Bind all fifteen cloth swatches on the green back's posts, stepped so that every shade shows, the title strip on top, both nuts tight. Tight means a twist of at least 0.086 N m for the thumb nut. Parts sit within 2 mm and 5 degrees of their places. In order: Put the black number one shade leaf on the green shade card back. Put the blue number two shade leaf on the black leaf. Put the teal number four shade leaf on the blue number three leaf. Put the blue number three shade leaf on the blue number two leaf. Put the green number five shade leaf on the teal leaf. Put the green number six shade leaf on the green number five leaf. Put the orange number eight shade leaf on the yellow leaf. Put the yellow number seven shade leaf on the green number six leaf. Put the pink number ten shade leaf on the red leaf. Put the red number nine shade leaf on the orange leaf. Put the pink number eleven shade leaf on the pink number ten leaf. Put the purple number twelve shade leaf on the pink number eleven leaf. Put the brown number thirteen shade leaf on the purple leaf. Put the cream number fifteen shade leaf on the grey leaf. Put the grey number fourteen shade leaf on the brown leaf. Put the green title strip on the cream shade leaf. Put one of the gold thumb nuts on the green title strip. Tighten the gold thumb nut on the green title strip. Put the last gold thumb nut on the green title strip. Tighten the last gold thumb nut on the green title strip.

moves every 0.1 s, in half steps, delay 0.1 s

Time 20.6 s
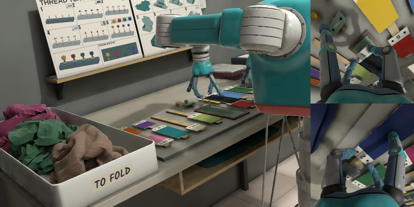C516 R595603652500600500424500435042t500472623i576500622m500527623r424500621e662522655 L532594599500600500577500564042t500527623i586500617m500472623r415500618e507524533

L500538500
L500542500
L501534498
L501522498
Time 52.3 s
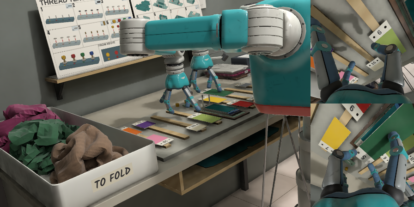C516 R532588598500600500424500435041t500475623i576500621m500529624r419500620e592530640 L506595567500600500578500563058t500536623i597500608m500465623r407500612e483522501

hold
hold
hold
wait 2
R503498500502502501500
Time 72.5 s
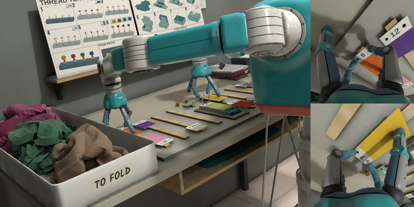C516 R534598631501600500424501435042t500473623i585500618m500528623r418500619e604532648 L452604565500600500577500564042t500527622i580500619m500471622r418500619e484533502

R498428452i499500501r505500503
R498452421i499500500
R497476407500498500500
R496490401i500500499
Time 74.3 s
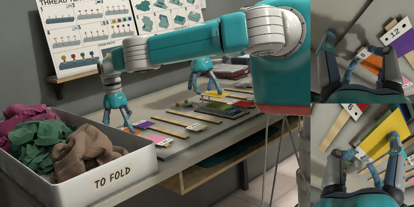C516 R532589598501600500424500435042t500473623i577500622m500528623r424500621e592530640 L452604566500600500577500564042t500527622i576500621m500471622r419500620e484533502

R498504496
R500506497
R503504503
R502504504
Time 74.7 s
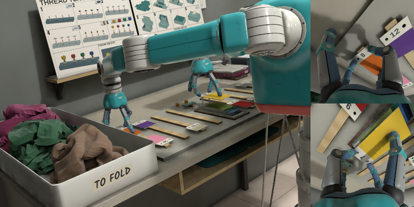C516 R532591598500600500424500435042t500473623i577500622m500528623r424500621e592531640 L452604566500600500577500564042t500527622i576500621m500471622r419500620e484533502

R499502502
R498500499
R503500497
hold
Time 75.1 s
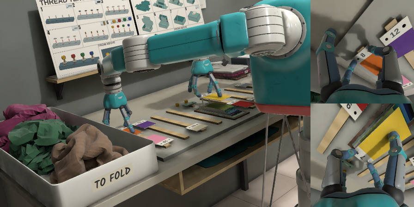C516 R532591598500600500424500435042t500473623i577500622m500528623r424500621e592531640 L452604566500600500577500564042t500527622i576500621m500471622r419500620e484533502

R501502498
hold
hold
hold
R500514500
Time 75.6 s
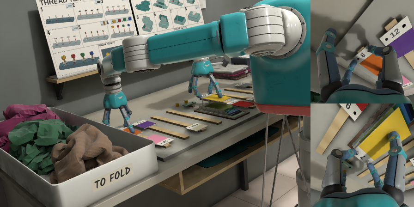C516 R532592598500600500424500435042t500473623i577500622m500528623r424500621e592531639 L452604566500600500577500564042t500527622i576500621m500471622r419500620e484533502

R500530500
R501532498
R501524498
R501512498
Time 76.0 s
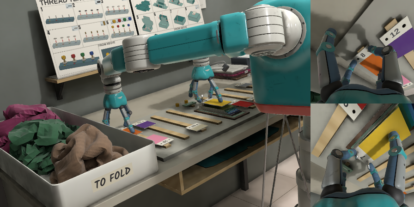C516 R532598598500600500424500435042t500473623i577500622m500528623r424500621e592535639 L452604566500600500577500564042t500527622i576500621m500471622r419500620e484533502

R500504500
hold
hold
hold
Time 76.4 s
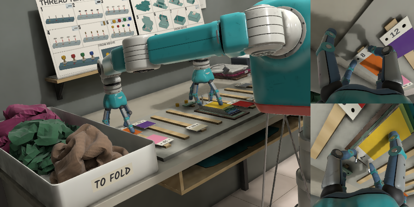C516 R532599598500600500424500435042t500473623i577500622m500528623r424500621e592536639 L452604566500600500577500564042t500527622i576500621m500471622r419500620e484533502

Rt500513495i499500500r500500501 L503484500
Rt500508497i504500498m500486495r495500498 L509464502
Rt500499499i512500493m500498498r487500493 L535452514
R503496500t500493500i517500490m500507500r485500491 L565454525
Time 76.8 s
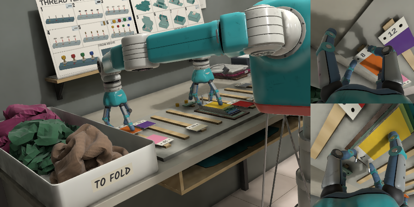C516 R532599598500600500424500435042t500473623i578500621m500528623r422500621e592536639 L453600566500600500577500564042t500527623i576500621m500471622r419500620e483529501

R503482500t500492500i514500490m500509500r487500491 L583466532
R501466498i511500492m500509501r491500493 L594476537e506478515
R501448498m500504501 L597480539e511478525
R506440499t500499500 L594480537
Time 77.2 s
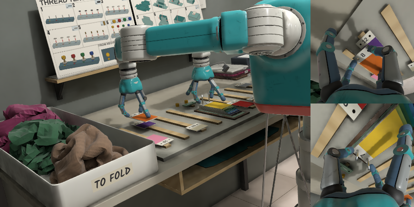C516 R532595598501600500424500435057t500465623i594500610m500535623r408500612e592532639 L472593574499600500577500564042t500527623i576500621m500471622r419500620e484524504

R529446511 L596482538
R559462523r497500497 L594482537
R581486534r497500497 L596480538
R591508537 L595480539
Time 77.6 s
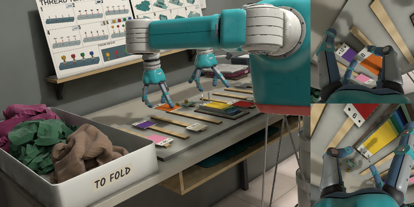C516 R540585602500600500424500435058t500464623i597500608m500535624r407500611e601528647 L492590582499600500577501564042t500527623i576500621m500471622r419500620e488522512

R594520537r498500498e589502546 L596482538
R591524537e586500537 L596484538
R586526535r498500498 L596488538
R577524530r496500496 L591490537500500497500
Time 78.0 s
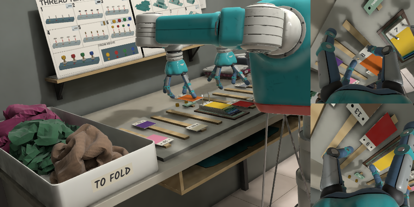C516 R560590610500600500424500435058t500464623i597500608m500535624r408500612e620529655 L513587591499600500577501564042t500527623i576500621m500472622r419500620e496521523

R557516522 L589492537
R537510512 L578498531500500500500
R518504507 L552510519
R506500502 L526518509
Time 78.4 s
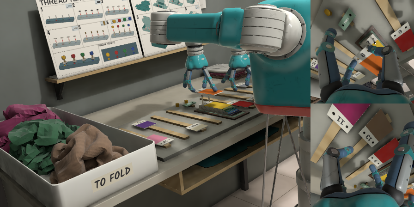C516 R571594615500600500424500435058t500464623i597500608m500535624r408500612e630529657 L531586599500600500577500564042t500527623i576500621m500472622r419500620e506521532

L509514502
hold
hold
hold
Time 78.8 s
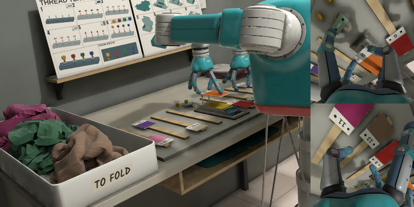C516 R571594615500600500424500435058t500464623i597500608m500535624r408500612e630529657 L532589599500600500577500564042t500527623i576500621m500472622r419500620e506523533

hold
L501500498
L501502498
L501504498
L500506497
L500506497
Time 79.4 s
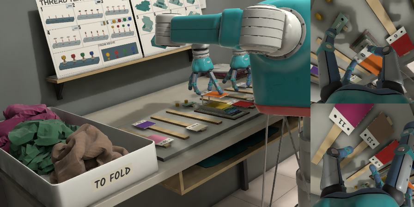C516 R571594615500600500424500435058t500464623i597500608m500535624r408500612e630529657 L532590599500600500577500564042t500527623i576500621m500472622r419500620e506523533

L501504498
L503504503
L502504504
L499502502
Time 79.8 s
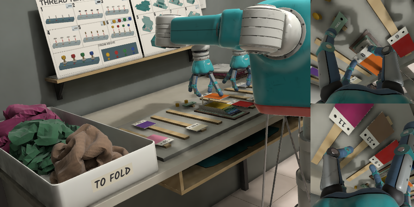C516 R571594615500600500424500435058t500464623i597500608m500535624r408500612e630529657 L533592599500600500577500564042t500527623i576500621m500472622r419500620e507524533

L498500499
L503500497
L504502495
L503502497
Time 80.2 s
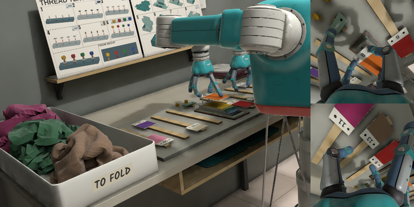C516 R571594615500600500424500435058t500464623i597500608m500535624r408500612e630529657 L533592599500600500577500564042t500527623i576500621m500471622r419500620e506524533

L500504497
hold
hold
hold
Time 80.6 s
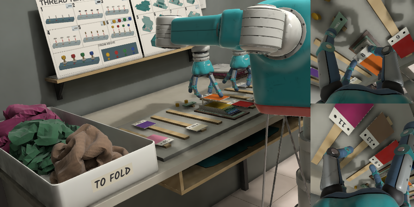C516 R571594615500600500424500435058t500464623i597500608m500535624r408500612e630529657 L532593599500600500577500564042t500527623i576500621m500472622r419500620e506525533

L503510500
L503524500
L501528498
L500522500
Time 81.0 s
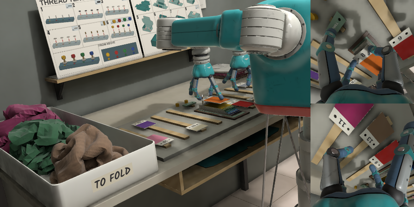C516 R571594615500600500424500435058t500464623i597500608m500535624r408500612e630529657 L533597599500600500577500564042t500527623i576500621m500472622r418500620e507527533

L501510498
L501502498
hold
hold
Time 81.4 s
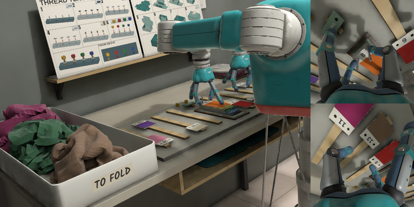C516 R571594615500600500424500435058t500464623i597500608m500535624r408500612e630529657 L532599599500600500577500564042t500527623i576500621m500472622r418500620e507528533

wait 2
Lt500493497i505500498m500512496
Lt500502499i513500493m500502499r492500494
Lt500508501i518500489m500494501r486500490
Lt500509501i514500491m500492501r488500491
Li510500492
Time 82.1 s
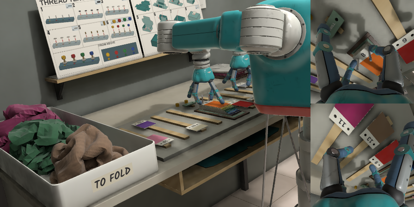C516 R571594615500600500424500435058t500464623i597500608m500535624r408500612e630529657 L532599599500600500577500564051t500533623i591500613m500468623r410500614e507528533

Lr494500495
Lt500501500m500499500r494500495
Lr497500497
Lt500499500r498500498
